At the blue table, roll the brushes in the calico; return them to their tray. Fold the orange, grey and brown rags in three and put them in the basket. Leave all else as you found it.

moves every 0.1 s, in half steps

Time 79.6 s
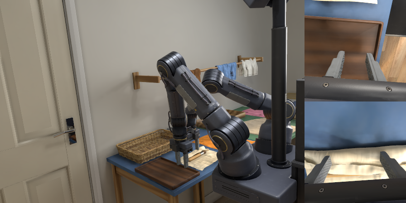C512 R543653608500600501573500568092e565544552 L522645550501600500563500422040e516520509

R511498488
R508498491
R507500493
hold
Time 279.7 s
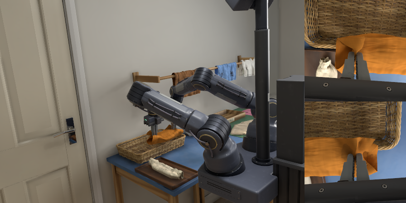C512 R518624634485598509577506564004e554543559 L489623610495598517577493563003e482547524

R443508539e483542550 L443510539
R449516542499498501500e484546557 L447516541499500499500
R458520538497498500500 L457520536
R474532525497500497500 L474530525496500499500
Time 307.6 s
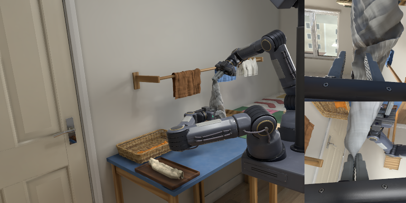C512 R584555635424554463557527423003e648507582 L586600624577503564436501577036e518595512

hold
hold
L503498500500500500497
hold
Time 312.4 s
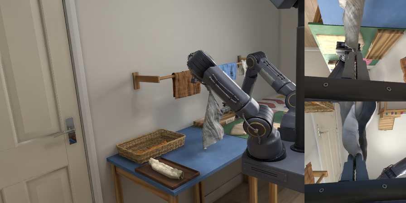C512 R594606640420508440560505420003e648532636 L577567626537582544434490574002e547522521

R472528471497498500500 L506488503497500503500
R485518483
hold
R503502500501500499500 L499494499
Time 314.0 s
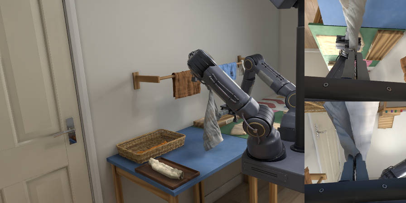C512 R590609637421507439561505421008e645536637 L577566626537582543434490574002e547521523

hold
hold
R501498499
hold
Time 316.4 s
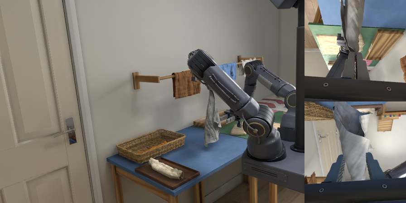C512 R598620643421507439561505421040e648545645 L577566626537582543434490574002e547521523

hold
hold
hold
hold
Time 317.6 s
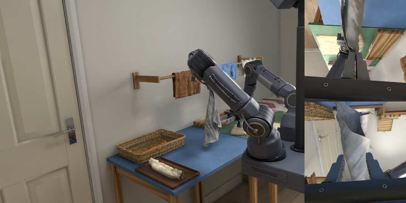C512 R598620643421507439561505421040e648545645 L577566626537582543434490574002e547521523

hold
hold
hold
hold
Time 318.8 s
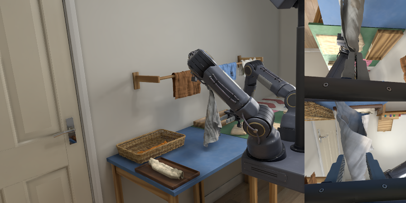C512 R598620643421507439561505421040e648545645 L577566626537582543434490574002e547521523

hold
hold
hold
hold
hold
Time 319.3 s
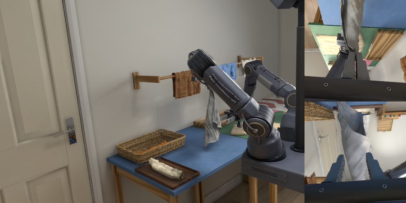C512 R598620643421507439561505421040e648545645 L577566626537582543434490574002e547521523

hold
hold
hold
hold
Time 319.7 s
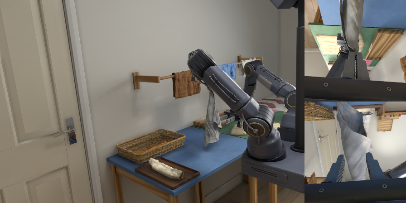C512 R598620643421507439561505421040e648545645 L577566626537582543434490574002e547521523

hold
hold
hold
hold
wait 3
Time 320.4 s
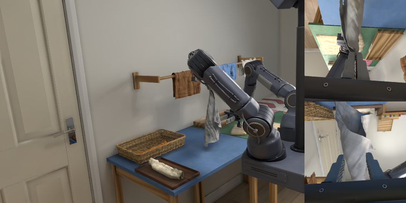C512 R598620643421507439561505421040e648545645 L577566626537582543434490574002e547521523

R500496494504504501508 L493498496499492501500
R497494492510508504500 L486498495499484501500
R495494487514510505500 L480498492499478501500
R495494485514512505500 L477500492500474503500
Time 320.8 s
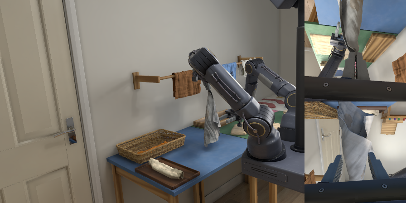C512 R597620642417509444556512418048e649542644 L574566625531583546426491566002e549519520

R495494485516512507500 L473500491500472503500
R495492485517512508500 L473498491500470503500
R493492485517514508500 L471498489500468500500
R493492485517516508500 L473498491501468501500
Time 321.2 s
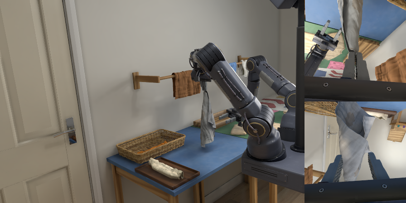C512 R596618639412510454547525415048e651538642 L568566624519583552413490548002e555515515

R494492483519514507500 L471498489503470500500
R493492482519514507500 L470498491503470500500
R490492482519514507500 L470498491501468499500
R490494482519514507500 L472498492501468499500e511494488
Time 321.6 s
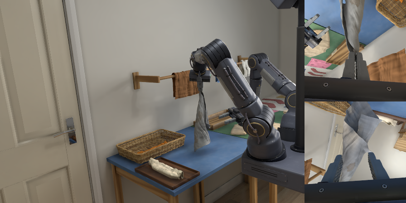C512 R594617635407511465536538415048e652534640 L562566622507583556404490527002e559512511

R488492483519514507500 L473498491501470499500
R484494482519514507500e490490487 L473500491500472497500
R478492479519514507500 L474498492499472499500
R477494478518512504500 L476500491497474500500e530484504
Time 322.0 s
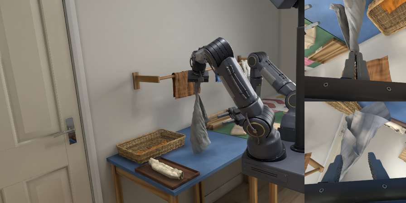C512 R590616632403511476526551418048e651532637 L556566621497583556401491507002e562511510

R478494479517512502500 L480500492497476500500e545476507
R483494481516510501500 L484498493500480500500e553476509
R483496483513510501500 L484500493500482500500e550480512
R483496483513508501500 L481500493500482500500e547482512
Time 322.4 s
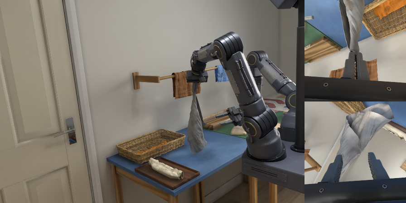C512 R586615628402512485519560422048e648530634 L552566620489583554401492493002e572506511

R481494482513508501500 L483500495497482500500e547484517
R481494482513508501500 L484498493499482501500e549484519
R481496482511508503500 L484498493499482501500e549486519
R480496481514510503500 L481498493501480501500e550488520
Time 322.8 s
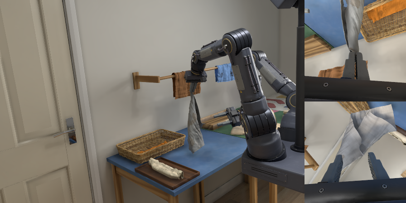C512 R582614625401512491515566426048e645529631 L549566619483584552402491482002e581503514

R475496476517512502500 L477500492501478501500e560490527
R471494472520514502500 L476498491500474503500e570490534
R470492471518512501500 L476496491500474503500e567494537
R473492474518512501500 L477496492501474501500e562498537
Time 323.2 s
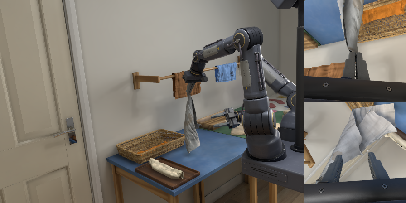C512 R576613619401511502507576436048e639529627 L544566618473583548407491464002e594501520

R478494479516510501500 L480498492501480501500e549502530
R484496485510508501500 L486496495503484503500e537502525
R493498490506504500500 Le522502515
hold
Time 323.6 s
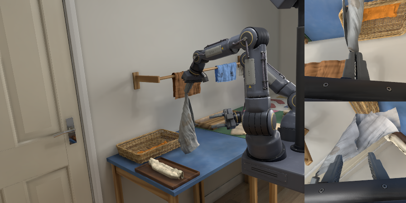C512 R573613617401510507504581441048e634529623 L541566617467582547411490455002e602502525

hold
R500498500
hold
hold
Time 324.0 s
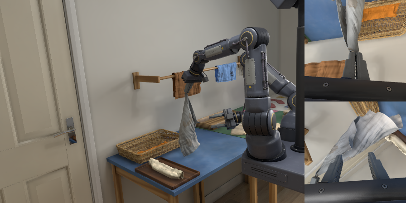C512 R573613617401510507504581441048e634529622 L541566617467582547411490455002e602502525

hold
hold
hold
hold
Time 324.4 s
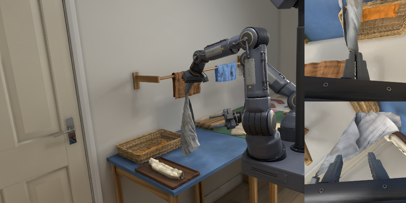C512 R573613617401510507504580441048e634529622 L541566617467582547411490455002e602502525

hold
hold
hold
hold
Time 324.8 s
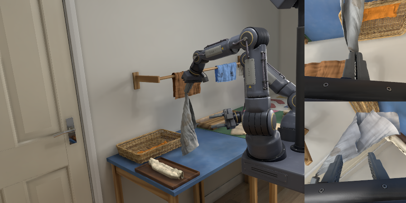C512 R573613617401510507504580441048e634529622 L541566617467582547411490455002e602502525

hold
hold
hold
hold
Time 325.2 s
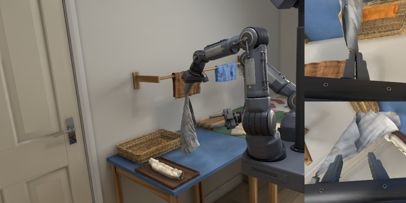C512 R573613617401510507504580441048e634529622 L541566617467582547411490455002e602502525

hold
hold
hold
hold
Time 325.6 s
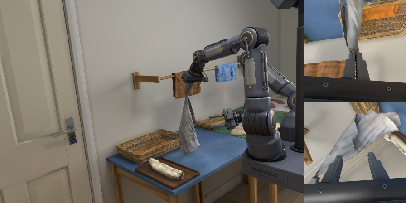C512 R573613617401510507504580441048e634529622 L541566617467582547411490455002e602502525

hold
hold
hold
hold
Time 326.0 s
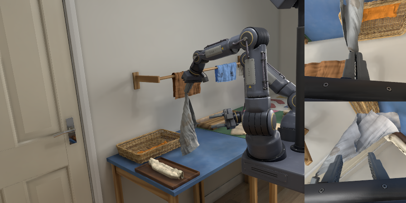C512 R573613617401510507504580441048e634529622 L541566617467582547411490455002e602502525

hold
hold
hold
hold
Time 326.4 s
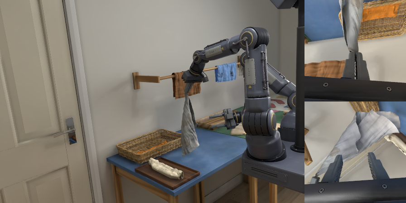C512 R573613617401510507504580441048e634529622 L541566617467582547411490455002e602502525

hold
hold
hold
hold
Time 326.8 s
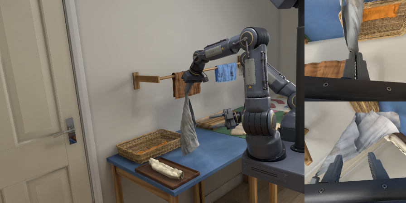C512 R573613617401510507504580441048e634529622 L541566617467582547411490455002e602502525

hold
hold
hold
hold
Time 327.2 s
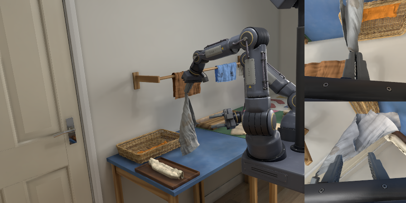C512 R573613617401510507504580441048e634529622 L541566617467582547411490455002e602502525

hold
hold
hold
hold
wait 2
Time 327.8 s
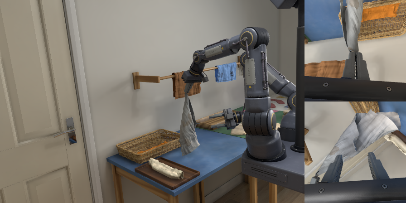C512 R573613617401510507504580441048e634529622 L541566617467582547411490455002e602502525

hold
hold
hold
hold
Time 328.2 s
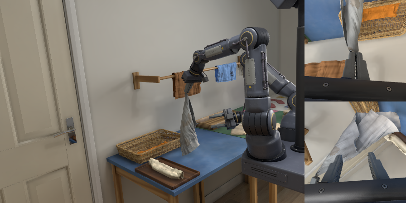C512 R573613617401510507504580441048e634529622 L541566617467582547411490455002e602502525

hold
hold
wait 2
R484500499500500500486
R467502499
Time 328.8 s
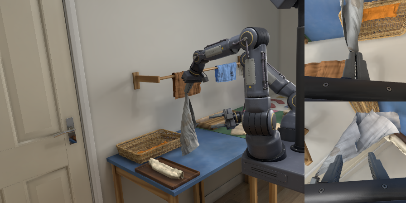C512 R572613617401510507504580441048e634529622 L541566617467582547411490455002e602502525

R452502498
R446502498
R446502498
R450504500
